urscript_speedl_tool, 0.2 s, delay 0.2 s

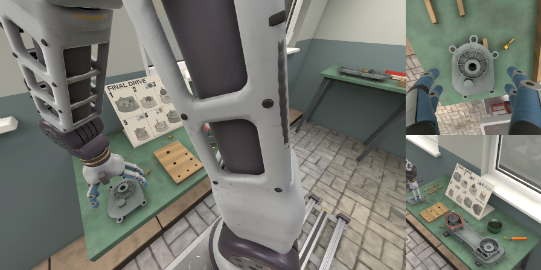R -268 426 236, 0 100 0, 88 0 48, 126, tips 19 -71 147, 18 71 147, -18 71 147, -18 -71 147. Base. Head -39 40. Camera 490, 0 64 77, 100 0 0

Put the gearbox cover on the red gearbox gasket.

speedl(in_tool([0.001, 0.000, 0.006, 0.00, 0.00, 0.00]), a=5)
rq_move(0)
set_thumb([0.000, 0.000, 0.000])
set_index([0.000, 0.000, 0.000])
set_middle([0.000, 0.000, 0.000])
set_ring([0.000, 0.000, 0.000])
set_base([0.000, 0.000, 0.00])
set_head([0.00, 0.00])
